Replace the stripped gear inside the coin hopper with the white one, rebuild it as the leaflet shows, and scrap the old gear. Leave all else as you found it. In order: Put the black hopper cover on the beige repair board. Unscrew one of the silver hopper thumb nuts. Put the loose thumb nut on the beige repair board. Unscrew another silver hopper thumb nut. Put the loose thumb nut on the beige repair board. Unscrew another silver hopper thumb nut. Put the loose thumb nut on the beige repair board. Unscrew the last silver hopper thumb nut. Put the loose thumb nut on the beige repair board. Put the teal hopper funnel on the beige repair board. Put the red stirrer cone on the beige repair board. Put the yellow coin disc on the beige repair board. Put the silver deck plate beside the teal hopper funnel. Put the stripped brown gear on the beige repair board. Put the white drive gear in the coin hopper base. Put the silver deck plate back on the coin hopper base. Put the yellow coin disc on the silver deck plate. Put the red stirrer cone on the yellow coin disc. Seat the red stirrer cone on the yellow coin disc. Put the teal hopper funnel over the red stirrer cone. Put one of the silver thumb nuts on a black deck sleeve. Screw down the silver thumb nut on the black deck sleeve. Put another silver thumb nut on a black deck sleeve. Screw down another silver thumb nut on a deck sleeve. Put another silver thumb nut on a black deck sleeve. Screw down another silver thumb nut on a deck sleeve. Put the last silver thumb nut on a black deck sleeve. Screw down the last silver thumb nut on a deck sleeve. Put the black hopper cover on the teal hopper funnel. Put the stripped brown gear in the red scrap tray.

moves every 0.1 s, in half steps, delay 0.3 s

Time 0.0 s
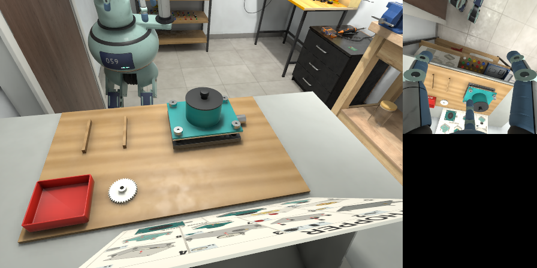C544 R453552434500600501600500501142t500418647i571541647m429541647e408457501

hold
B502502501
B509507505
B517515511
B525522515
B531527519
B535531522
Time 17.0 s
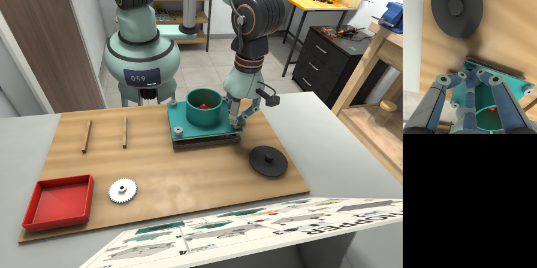C544 R528595364500600500404500472000t500493646i507504646m494504646e480488422

R502514501499380502500m510494495
R502514501500380500500t500509497i491495495
R500514500500382500500
R500514500499380502500
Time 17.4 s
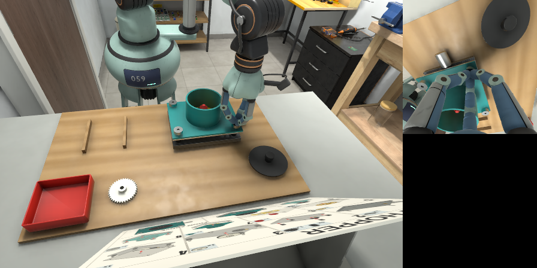C544 R528595364500600500462500407000t500493646i507504646m495503646e480488422

R501514498499380502500
R501514498499380502500
R501514498499380502500
R503514499499380502500
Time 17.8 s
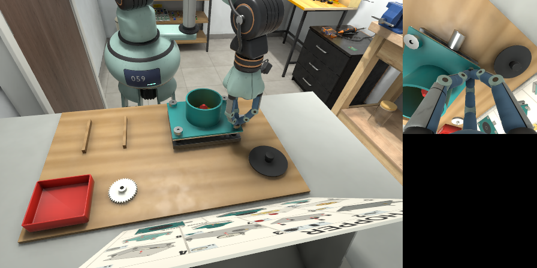C544 R528595364500600500548500412000t500494647i507504647m495504647e480488422

R503514499500380500500
R503514499500380500500
R502514501499378502500
R502514501499382502500
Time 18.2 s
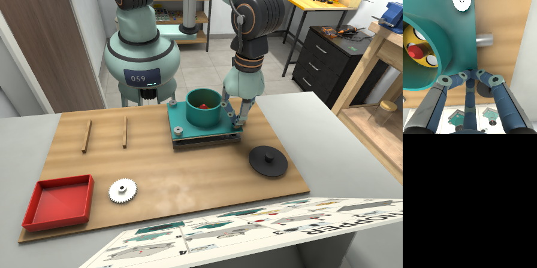C544 R528595364500600500598500482000t500494647i507504647m495504647e480488422

R502514501499380502500
R502514501500380500500
R502514501500378500500
R502514501499382502500
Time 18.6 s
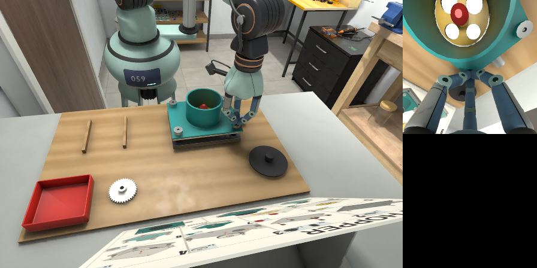C544 R528595364500600500576500565000t500494647i507504647m495504647e480488422

R501514503499380502500
R501514503501386503500
R501514503501428503500
R499514502500476500500
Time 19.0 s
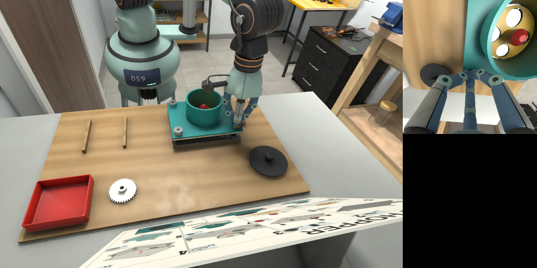C544 R528595364501600499508500600000t500494647i507504647m495504647e480488422

hold
R499514502502498501500
hold
hold
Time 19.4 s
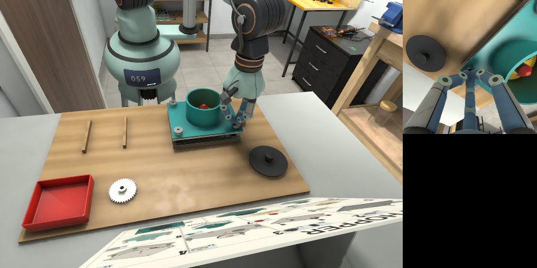C544 R529595364501600499456501590000t500494647i507504647m495504647e480488422

R499494502502550501500
R499476502502600501500
R500476500500616500500m511493494
R500490500501618498500
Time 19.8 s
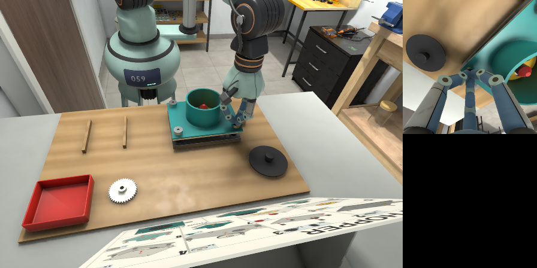C544 R528595364501600500459500591000t500494647i507504647m495504647e480487422

R500502500501620498500
R500504500503618499500
R502504501503618499500
R500504500502618501500
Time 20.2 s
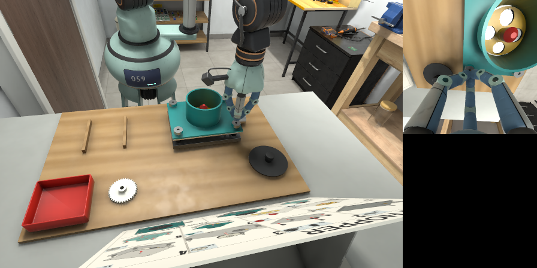C544 R528591364501600500544500590000t500494647i507504647m495504648e479486423

R500504500500618500500t500505497i494496497m507495496
R500504500500620500500i495497497m506495496
R500504500501618498500t500504497m506496496
R500504500501620498500
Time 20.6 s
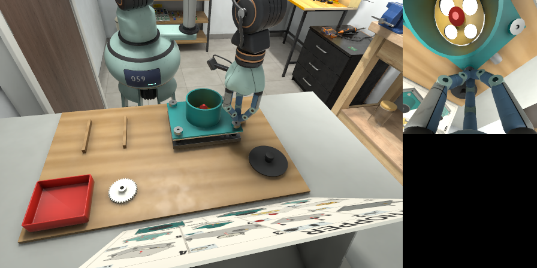C544 R528592364500600500598500522000t500494647i507504647m495504648e480487423

R500504500503620499500
R500504500503618499500
R500504500500618500500i495497497
R500502500500618500500m506497497
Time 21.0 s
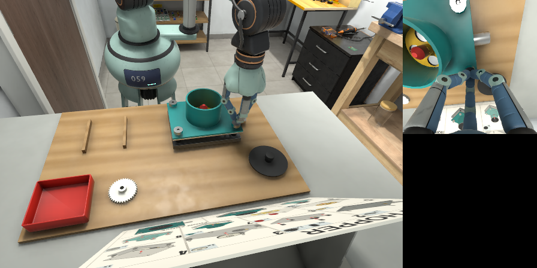C544 R528593364500600500578500438000t500493647i507504647m495504647e480487423

R500500500501620498500t500504498
R500500500501618498500
R500500500501618498500
R500500500501618498500
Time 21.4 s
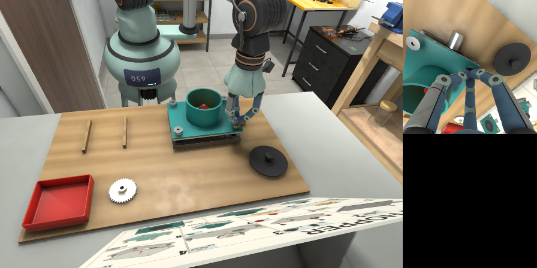C544 R529593364500600500512500401000t500493647i507504647m495504647e480487422

R500500500502616501500m505497497
R500500500502620501500
R500502500501620498500
R500500500501618498500
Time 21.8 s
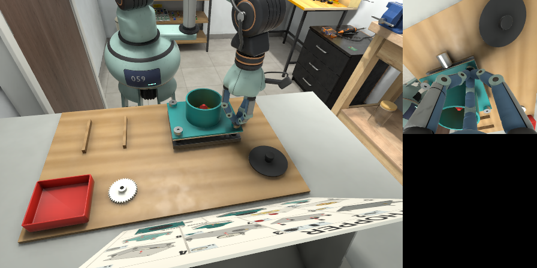C544 R529593364500600500423500436000t500493647i507504647m495504647e480487422

R500500500500616500500
R500502500500602500500
R499512502500520500500
R500520500500430500500t500503498
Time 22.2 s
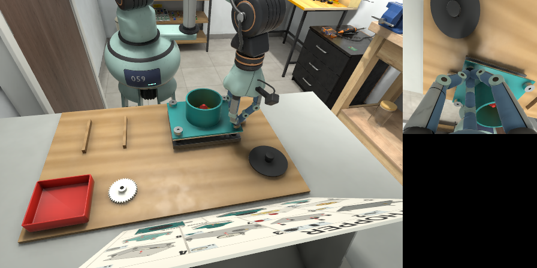C544 R529593364501600500402500520000t500493647i507504647m494504647e480487422

R500516500499390502500m505498497
R501514498499382502500t500505497i494496496m507497496
R501514498499380502500t500508496i491495495m510495495
R500514500500380500500
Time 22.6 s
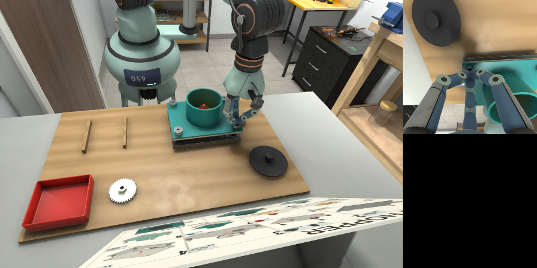C544 R528595364501600500401501516000t500493647i507504647m494504647e480488422

R500514500500378500500m510494495
R501514498499382502500t500508497m510494495
R501514498499378502500i491495495
R501514498499378502500
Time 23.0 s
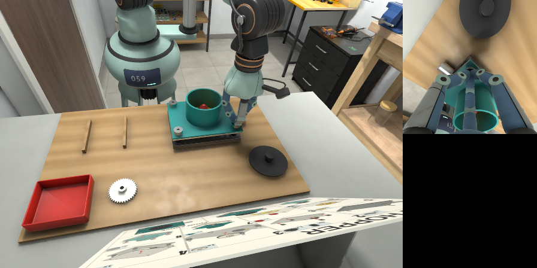C544 R528595364501600500425501434000t500493646i507504646m495504646e480488422

R501514498500380500500t500508497m511493495
R503514499500380500500
R502514501499380502500t500508496
R502514501499378502500
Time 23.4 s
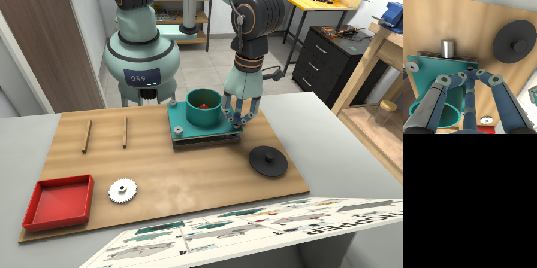C544 R528595364500600500506500400000t500494647i507504646m495504647e480488422

R502514501500380500500
R502514501500378500500
R502514501499380502500
R502514501499380502500
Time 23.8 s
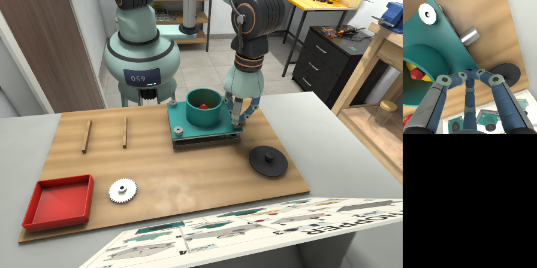C544 R528595364500600500581500442000t500494647i507504647m495503647e480488422

R501514503499380502500
R499514502499378502500
R499514502501380503500
R499514502501380503500
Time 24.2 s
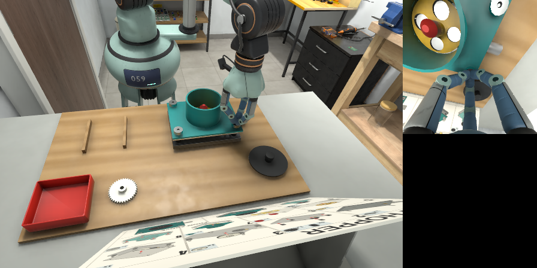C544 R528595364500600499596500526000t500493647i507504646m495503647e480488422

R499514502501380503500
R499514502499380502500
R499514502499380502500
R499510502499396502500
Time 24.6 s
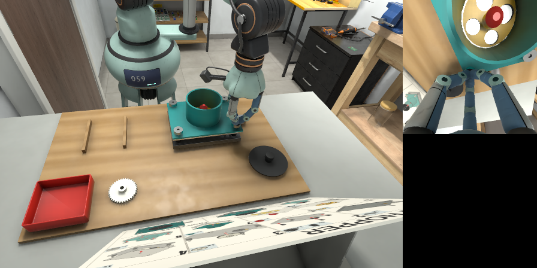C544 R529595364501600500540500592000t500493647i507504646m495503647e480488422

R498492499502480501500
R498476499502568501500
R500476500500608500500t500509496
R499492502500616500500
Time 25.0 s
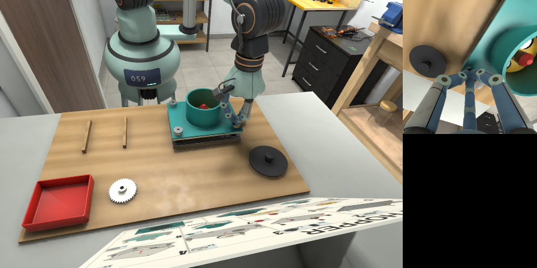C544 R529594364501600500467500594000t500493647i507503646m495503647e480487422

R500502500503616499500
R501504498501618498500
R500504500500620500500
R499504502502620501500
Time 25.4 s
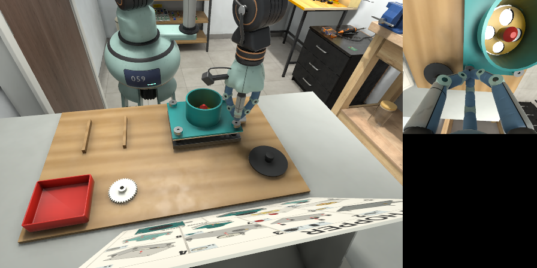C544 R528591364500600500543500590000t500494647i507504647m495504648e479486423

R502504501503620499500t500505497i495497497m506496496
R501504498501618498500
R500504500500618500500
R500504500500618500500t500505497m506496496
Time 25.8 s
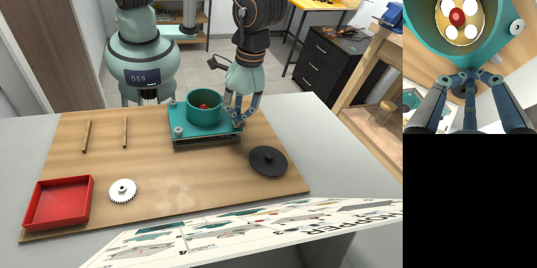C544 R528592364500600500594500533000t500494647i507504647m495504648e480487423

R500504500501618498500
R500504500501620498500t500504498
R500504500501618498500m506497497
R500502500501620498500
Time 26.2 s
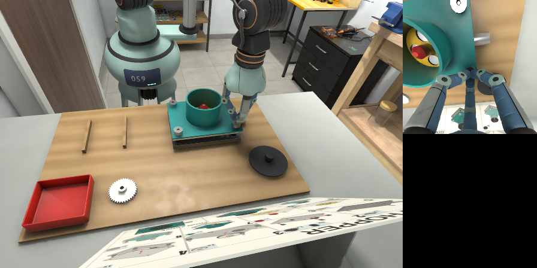C544 R529593364500600500578500438000t500493647i507504647m494504648e480487423

R500500500503620499500
R500500500503616499500
R500500500500618500500
R499500502500618500500
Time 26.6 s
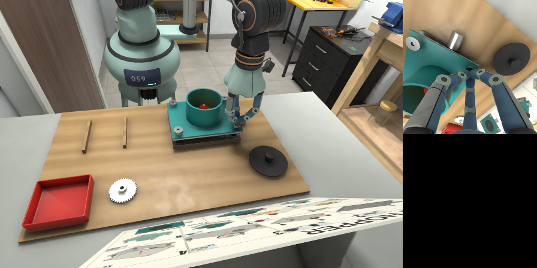C544 R529593364500600500501500400000t500493647i507504647m494504648e480487422

R499500502501618498500
R500500500501616498500
R500500500502620501500m505497497
R500500500502620501500
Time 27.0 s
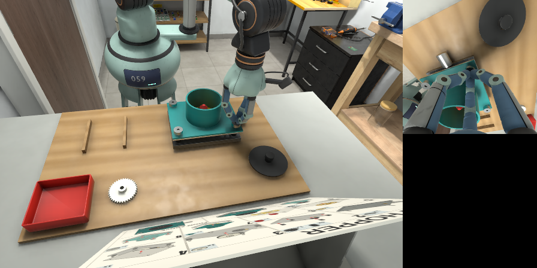C544 R529593364500600500423500437000t500493647i507504647m494504648e480487423

R500500500500620500500
R500500500501610498500
R500500500501570498500
R500500500500524500500t500504498
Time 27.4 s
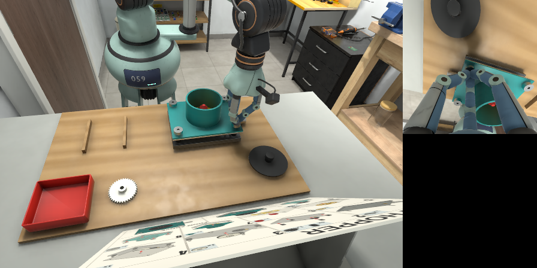C544 R528593364500600501402500520000t500493647i507504647m494504647e480487423

hold
Rm505498497
R500502500500492500500
R500512500500450500500t500503498
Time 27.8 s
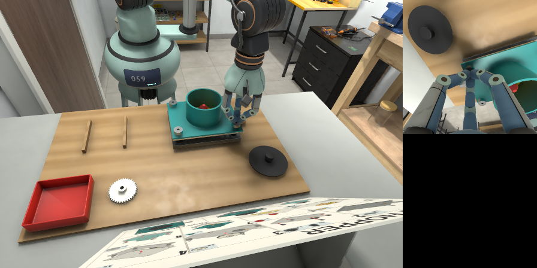C544 R528593364501600500419500559000t500493647i507504647m494504647e480487423

R500522500499406502500
R500518500497386501500
R501514498500382500500t500505498i494496497m507496497
R501514498499380502500t500508496i491495495m510495495
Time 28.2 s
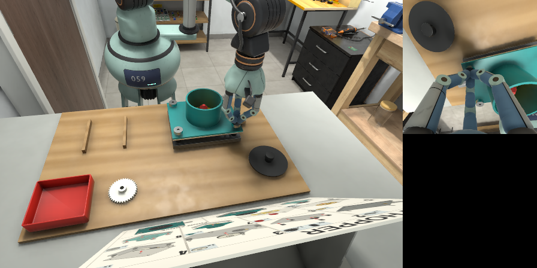C544 R529595364500600501407500536000t500493647i507504647m494504647e480488422

R501514498499380502500m510494495
R501514498499380502500
R501514498500380500500
R501514498500380500500i491495495
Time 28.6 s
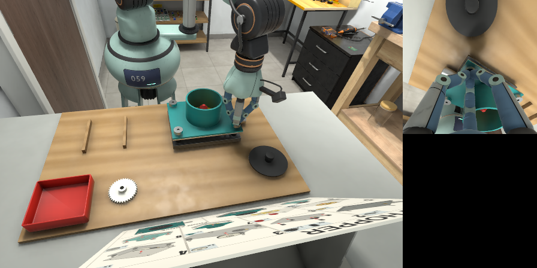C544 R528595364500600500413500451000t500493646i507504646m494504646e480488422

R501514498499380502500t500508497
R502514501499382502500t500509497m511494495
R502514501500380500500
R503514499500380500500
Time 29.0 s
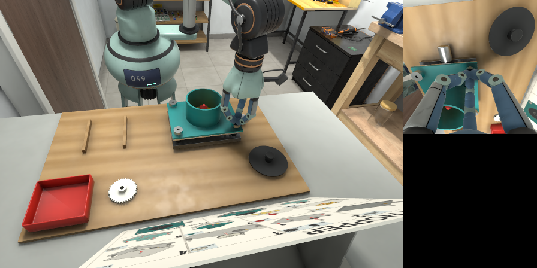C544 R528595364501600500473500404000t500493646i507504646m494503646e480488422

R503514499499380502500m511493494
R502514501499380502500
R502514501500380500500
R502516501500382500500
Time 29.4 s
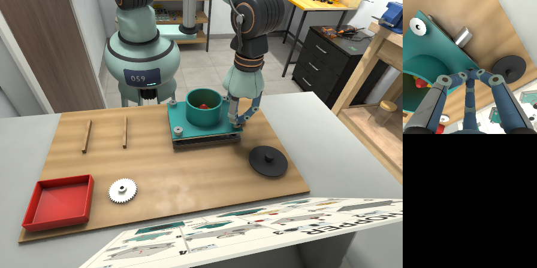C544 R528594364500600500558500418000t500494647i507504647m494504647e480488422

R502516501499382502500
R502516501499382502500
R502516501499382502500
R502516501501380503500
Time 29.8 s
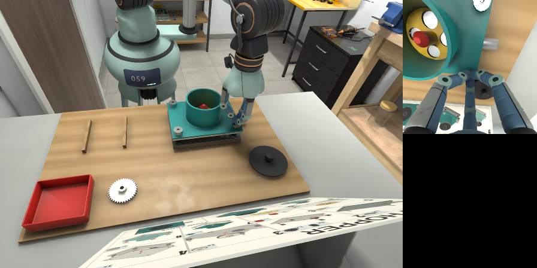C544 R528594364501600500600499505000t500494647i507504647m494504647e480488422

R499512502501394503500
R499500502502466501500
R499490502501538498500
R500488500500572500500
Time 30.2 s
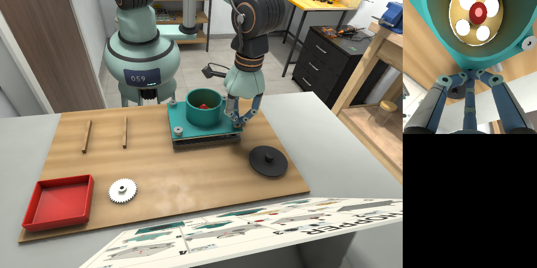C544 R529594364500600500560500580000t500494647i507504647m494504647e480488422

R500492500500578500500
R500498500501578498500
R500500500501576498500
R500500500502546501500t500502497i496498497m504496496
